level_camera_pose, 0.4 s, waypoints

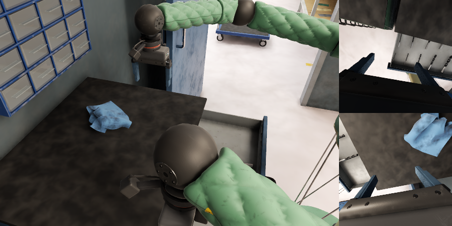R -57 496 795, 1 100 0, -95 1 31, 104. L 23 483 247, 0 100 0, 29 0 96, 110. Camera 755, 0 63 78, 100 -1 0
R486624449501600500405501531104 L506621312500600500529500596110

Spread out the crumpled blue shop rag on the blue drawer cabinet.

R464625439500600500407500464100
